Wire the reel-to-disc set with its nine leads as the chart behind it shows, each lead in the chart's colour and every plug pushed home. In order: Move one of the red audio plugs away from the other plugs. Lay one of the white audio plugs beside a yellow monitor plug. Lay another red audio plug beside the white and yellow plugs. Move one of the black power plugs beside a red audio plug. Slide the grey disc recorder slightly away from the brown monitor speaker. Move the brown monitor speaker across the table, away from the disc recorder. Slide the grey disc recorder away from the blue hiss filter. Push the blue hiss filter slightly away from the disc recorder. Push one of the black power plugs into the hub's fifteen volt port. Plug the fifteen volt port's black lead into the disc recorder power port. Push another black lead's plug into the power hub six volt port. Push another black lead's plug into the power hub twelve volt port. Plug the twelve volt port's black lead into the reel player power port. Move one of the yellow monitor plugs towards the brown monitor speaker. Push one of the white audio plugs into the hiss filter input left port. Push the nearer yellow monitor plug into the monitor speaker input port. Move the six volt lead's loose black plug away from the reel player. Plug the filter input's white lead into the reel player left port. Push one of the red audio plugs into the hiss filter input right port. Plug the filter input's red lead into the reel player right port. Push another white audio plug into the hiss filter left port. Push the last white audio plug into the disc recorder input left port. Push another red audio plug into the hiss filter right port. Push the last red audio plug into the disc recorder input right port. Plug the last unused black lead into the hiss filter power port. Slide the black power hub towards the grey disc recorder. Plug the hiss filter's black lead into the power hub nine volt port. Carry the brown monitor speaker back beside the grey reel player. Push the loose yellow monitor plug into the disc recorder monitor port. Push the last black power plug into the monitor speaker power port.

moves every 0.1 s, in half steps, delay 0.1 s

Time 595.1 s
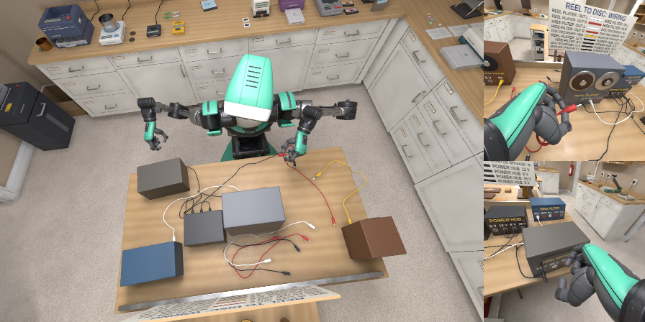C565 R388741383543588478453501412014t517527606i518567608m506543574r490540566l479539560e383770462 L537717356430569482474498597000t518464606i519443609m507455563r490458556l478458551e624733427

L550422544497488512500
L551426547496488511500
L553428551496488511500
L551432552498486510500
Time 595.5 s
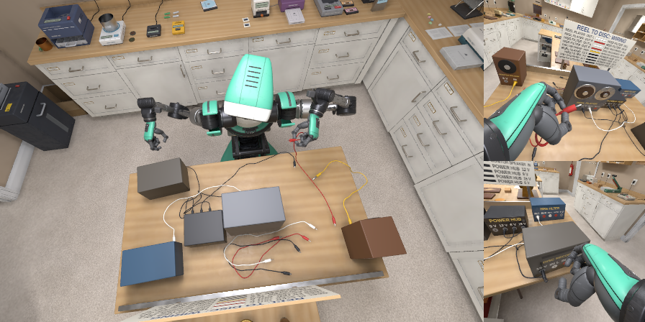C565 R388741383543588477453501412014t517527606i518567608m506543574r490540566l479539560e383770462 L548701365426562475466499594000t518464606i519443609m507455562r490457556l478458551e625733433

L550436548497486508500
L538450538498490505500
L526466526498494505500
L512484512
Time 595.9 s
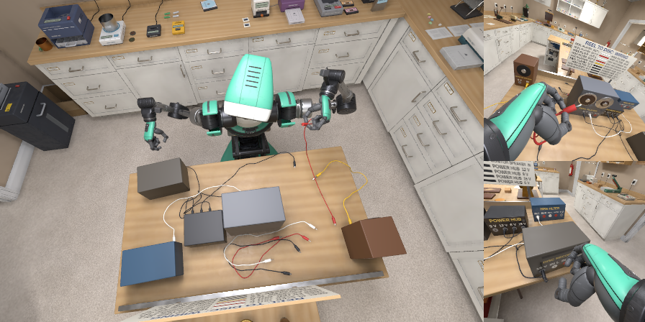C565 R388741383543588477453500412014t517527606i518567608m506543574r490540566l479539560e383770462 L558688375425557466458498591000t518464606i519443609m507455562r490457556l478458551e625732436

Lt503480486i505521485
Lt502484489i504517488m500499498r500499498l500499499
Lt502488493i503513492
Lt501489493i502512492m500500499r500500499
